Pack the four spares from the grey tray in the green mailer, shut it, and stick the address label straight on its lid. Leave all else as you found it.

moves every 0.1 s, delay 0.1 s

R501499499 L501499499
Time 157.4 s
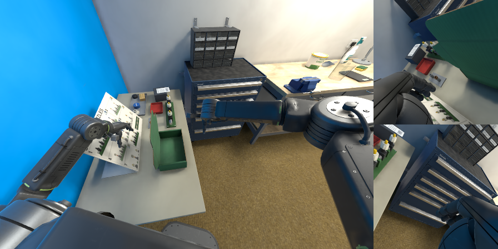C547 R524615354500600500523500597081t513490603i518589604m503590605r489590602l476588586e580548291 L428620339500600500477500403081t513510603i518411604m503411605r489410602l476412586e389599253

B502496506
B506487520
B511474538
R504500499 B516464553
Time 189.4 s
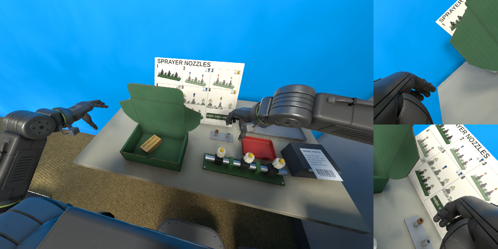C547 R546584320499600500473500596062t512502605i517576605m503577605r489577602l477577591e617541260 L411589343510591541479542412081t513510603i518411604m503411605r489410602l476412586e387597242

R582505531500518499500
R581508532500518500500
R580512532500518500500
R579515533500519500500
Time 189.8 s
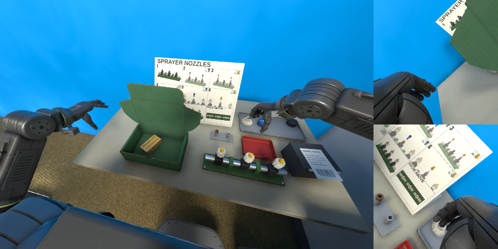C547 R570586330499600500492500600062t512502605i517576605m503577605r489577602l477577591e622544250 L411589343510591541479542412081t513510603i518411604m503411605r489410602l476412586e387597242

R578517533501519499500
R578518534501519499500
R578519534501519499500
R578518534500519499500
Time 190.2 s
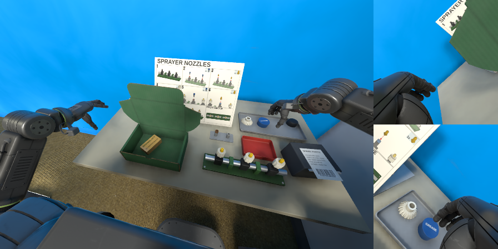C547 R594591341498600500512500599062t512502605i517576605m503577605r489577602l477577591e624547248 L411589343510591541479542412081t513510603i518411604m503411605r489410602l476412586e387597242

R578519534500519499500
R578518535501518499500e488506526
R576518534501518499500
R570516531501517499500
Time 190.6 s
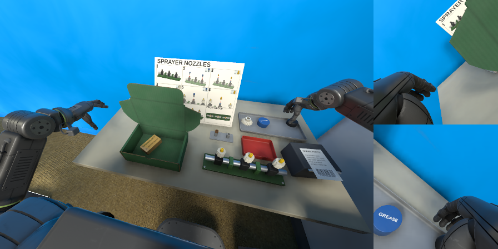C547 R618597351498600499531501595062t512502605i517576605m503577605r489577602l477577591e622550253 L411589343510591541479542412081t513510603i518411604m503411605r489410602l476412586e387598242

R561514527501515498500
R542510518501510498500
R523506510
R509502504
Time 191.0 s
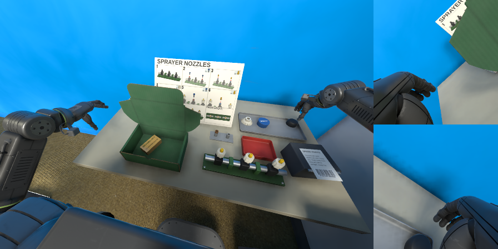C547 R636601359499600500544501590062t512502605i517576605m503576605r489577602l477577591e616552262 L411590343510591541479542412081t513510603i518411604m503411605r489410602l476412586e387598242

hold
hold
hold
R500510499500501500500
R500520498
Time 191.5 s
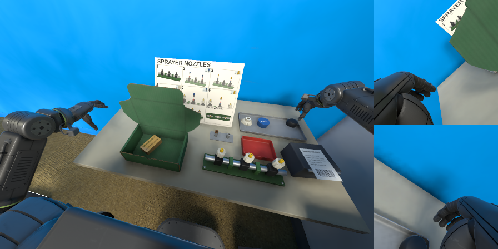C547 R637601360500600500545500589062t512502605i517576605m503576605r489577602l477577591e615553264 L411590343510591541479542412081t513510603i518411604m503411605r489410602l476412586e387598242

R500527498
R500527498
R500525499
R499521498
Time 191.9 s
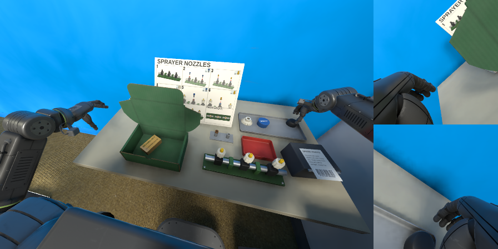C547 R637608359499600500546500589062t512502605i517576605m503576605r489577602l477577591e615556265 L411589343510591541479542412081t513510603i518411604m503411605r489410602l476412586e387598242

R498515495
R496508492t500502500i500498500m500498500r500497500l500499500
R494504489t500504500m500499500
R492503489t500502500m500498500l499499501
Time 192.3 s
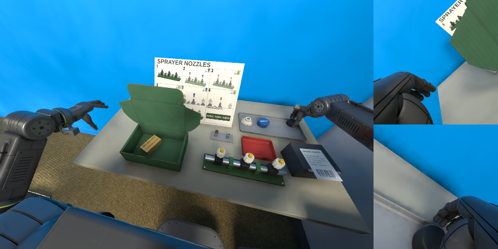C547 R637614358500600500546500589061t512503604i517576605m503576605r489577602l478576591e615558264 L411590343510591541479542412081t513510603i518411604m503410605r489410602l476412586e387598242

R491503491t500506500i500494500m500493500r500494500l499495500
R492504493t500511500i500488500m500488500r500489500l499491500e503496496
R494504496t500502500i500499500m500499500r500495500l500497500e501496500
R496503497t501508500i500497500m500499500r500495500l500497500e500497500
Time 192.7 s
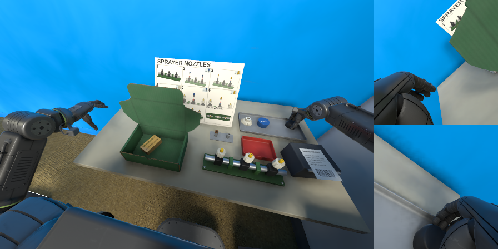C547 R634615356500600500546500589047t512510605i517569605m503569605r489569602l477569592e617558261 L411590343510591541479542412081t513510603i518411604m503411605r489410602l476412586e387598242

Rt501513498i500495499m500498499e500501501
Rt501515497i500492499m500495499
Rt500514497i500491499m500493499
Rr500497500l500498500
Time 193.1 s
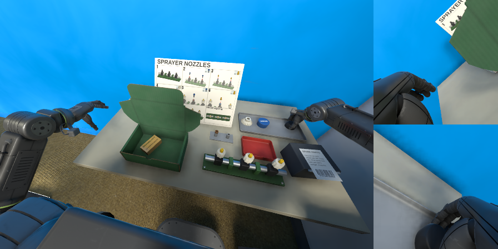C547 R634616356500600500546500589042t513514604i517567605m503569605r489564602l477566592e617558261 L411590343510591541479542412081t513510603i518411604m503411605r489410602l476412586e387598242

Rt500513498m500493499
hold
hold
R499492499
R498483498
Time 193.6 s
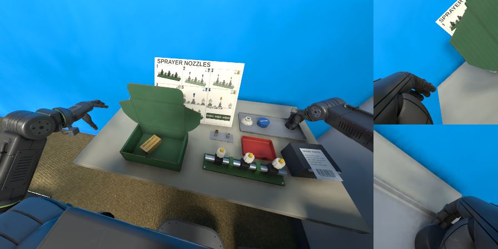C547 R634616355500600500546500589041t513514604i517566605m503568605r489563602l477564592e617557261 L411589343510591541479542412081t513510603i518411604m503411605r489410602l476412586e387597242

R493472496500499499500
R485467492500497499500
R469467485500493500500
R452471478500488500500
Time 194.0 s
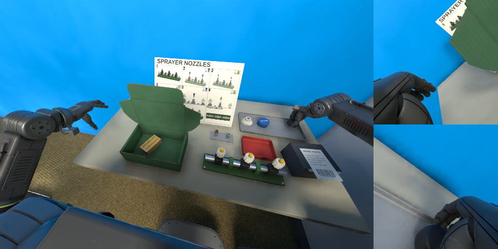C547 R631608354500600500545500589041t513514604i517566605m503568605r489563602l477564592e619554257 L411589343510591541479542412081t513510603i518411604m503410605r489410602l476412586e387597242

R438474473500485500500
R430477469499482500500e510488478
R427478467499482500500
R425480466499481501500
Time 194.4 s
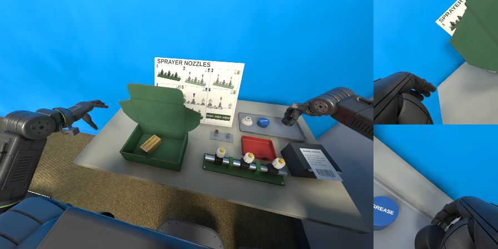C547 R613600347501600501531499595041t513514604i517566605m503568605r489563602l477564592e623550250 L411589343510591541479542412081t513510603i518411604m503410605r489410602l476412586e387598242

R425480465499481501500
R424480466499481501500
R424481465499481501500
R424482466499481501500e497491506
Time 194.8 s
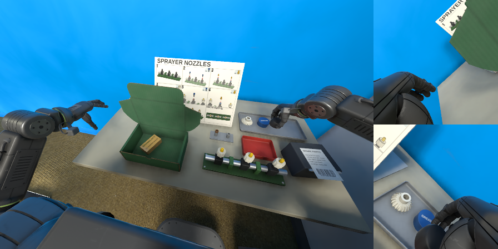C547 R593594339501600500514500599041t513514604i517566605m503568605r489563602l477564592e624548247 L411589343510591541479542412081t513510603i518411604m503410605r489410602l476412586e387597242

R424483465499481501500e495489510
R424484465499482501500e493488515
R424485464499482501500e490488520
R424485464499481500500e486488526
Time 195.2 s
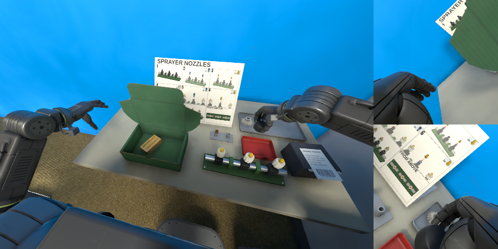C547 R570589329501600500495500600041t513514604i517566605m503568605r489563602l477564592e623546250 L411589343510591541479542412081t513510603i518411604m503411605r489410602l476412586e387597242

R424485465500481500500e483487530
R424486465500481500500e478487535
R424488466499481501500e472486539
R423491468499481501500e467486543
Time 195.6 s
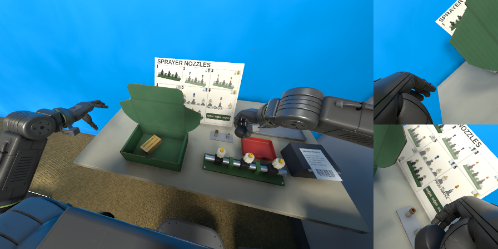C547 R547585319501600500475500597041t513514604i517566605m503568605r489563602l477564592e618542258 L411590343510591541479542412081t513510603i518411604m503410605r489410602l476412586e387598242

R423499474499481501500e460490547
R422507481499481501500e453495550
R422516487500482501500
R421521491500482501500t499515497m501494499r501498499
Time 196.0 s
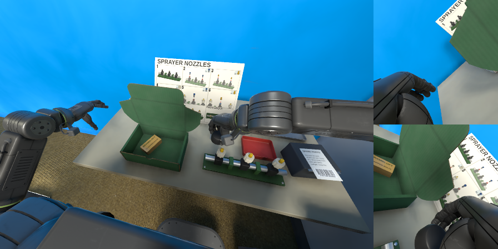C547 R523584311501600500457501590041t513514604i517566605m503568605r489563602l477564592e607538272 L411589343510591541479542412081t513510603i518411604m503410605r489410602l476412586e387598242

R420525493500482501500
R421526494500482501500
R427525495500483501500e437516533
R437521495500485501500e446512524
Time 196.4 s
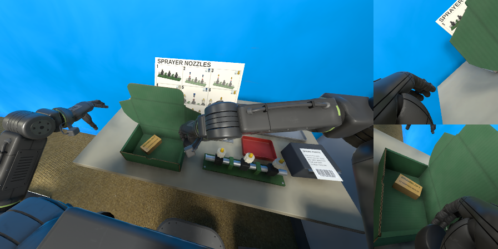C547 R499590309501600499441501580041t512514604i518566605m504568605r490563602l477564592e589541287 L411589343510591541479542412081t513510603i518411604m503410605r489410602l476412586e387597242

R457514496
R476508497500494501500
hold
R497501499t501515498r500499500
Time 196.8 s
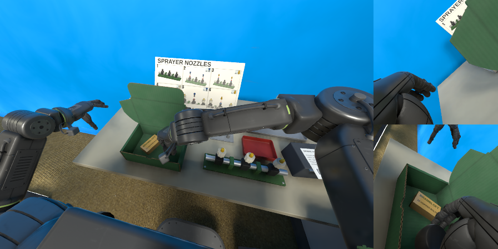C547 R484595308501600499431501572041t512513604i518566605m504568605r490563602l477564592e575544293 L411589343510591541479542412081t513510603i518411604m503411605r489410602l476412586e388597242

hold
hold
hold
hold
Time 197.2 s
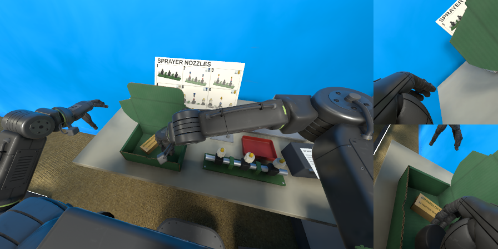C547 R482596308501600499430501572041t512513604i518566605m504568605r489563602l477564592e574544293 L411589343510591541479542412081t513510603i518411604m503411605r489410602l476412586e387597242

R501513499501500501500
R501526498
R500536498
R500539498
R500536498
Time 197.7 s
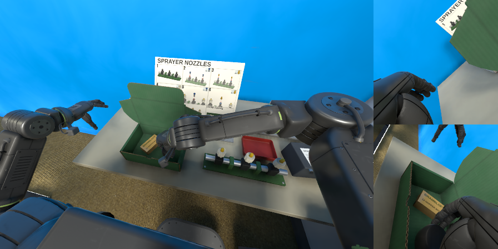C547 R482602308500600500430500572041t512514604i518566605m504568605r489563602l477564592e574548294 L411589343510591541479542412081t513510603i518411604m503411605r489410602l476412586e387597242

R501531498501500500500
R501524499
R501518499t501511498i499495499m500495499
R501512499t500504500i500498500m500498500r500499500
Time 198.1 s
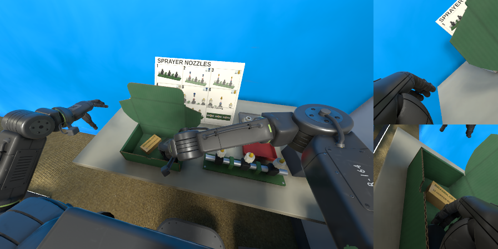C547 R482612308500600500430500571041t512514604i518566605m504568605r489563602l477564592e574555294 L411589343510591541479542412081t513510603i518411604m503411605r489410602l476412586e387597242

R501507499t500499500i500501500m500501500r500501500l500501500
Rt500499500i500501500m500502500r500502500l500502500
Rt500499500i500502500m500502500r500503500l500503500
Rt500498500i500502500m500502500r500503500l500503500
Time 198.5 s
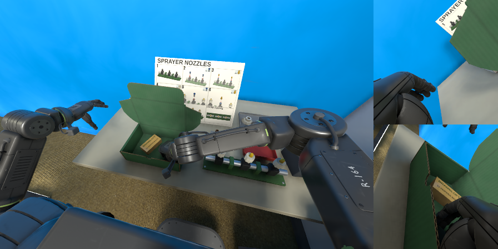C547 R482615308500600501430500572045t513511605i518568605m503570605r489564602l477565592e574558294 L411589343510591541479542412081t513510603i518411604m503411605r489410602l476412586e387597242

Rt500493500i500505500m500505500r500507500l500507500
Rt500493500i500506500m500505500r500509500l500508499
Rm500502500l500506499
R500498499l500504499
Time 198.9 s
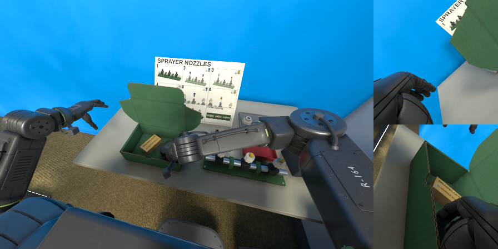C547 R482615308500600501430500572055t512506605i518573605m503574605r489572602l477573592e574558294 L411589343510591541479542412081t513510603i518411604m503411605r489410602l476412586e387597242

R500489499e498489501
R501477499t500499500
R506463498500501500500
R515453498500502500500
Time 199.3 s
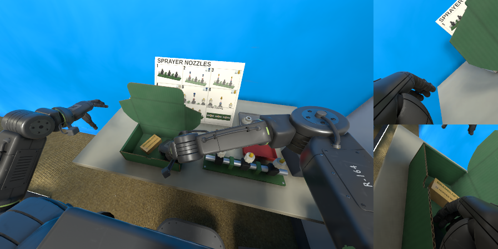C547 R482613308500600501430499572058t512504605i518575605m503575605r489575602l476576591e574555294 L411589343510591541479542412081t513510603i518411604m503411605r489410602l476412586e387597242

R531450498500506500500
R546451498500509500500e541467482
R559454498500512500500e552469474
R567456498500514500500t500497500i500503500m500503500r500503500l500503499e556472467
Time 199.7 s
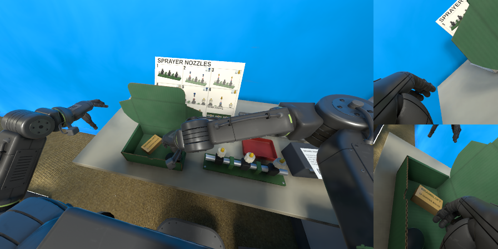C547 R489599308500600501434499575058t513504605i518575605m503575605r489575602l476577591e581546291 L411589343510591541479542412081t513510603i518411604m503411605r489410602l476412586e388597242

R570462502499514500500t500492500i500509500m500509500r500509500l500507497e558479461
R572468507499514500500t500491500i500509500m500509500r500509500l500507497e557484456
R572478517499514500500
R573488527500515499500
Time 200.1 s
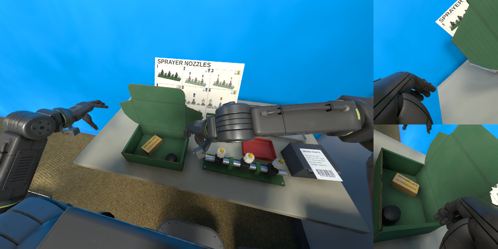C547 R510587308499600501445499584073t512496605i518583605m503582605r489583602l477582589e599540280 L411590343510591541479542412081t513510603i518411604m503411605r489410602l476412586e388598242

R573496535500515499500
R573501539500515499500
R573503541500514500500
R573505541500514500500
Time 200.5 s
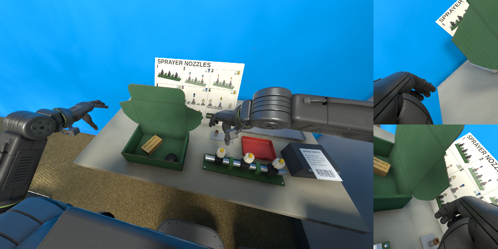C547 R531584318500600500459499591078t512494605i518584605m503584605r489584602l476584588e612541267 L411590343510591541479542412081t513510603i518411604m503411605r489410602l476412586e387598242

R572508541500515500500e517508476
R571511542500515499500
R570515542500515499500
R570519543500515499500
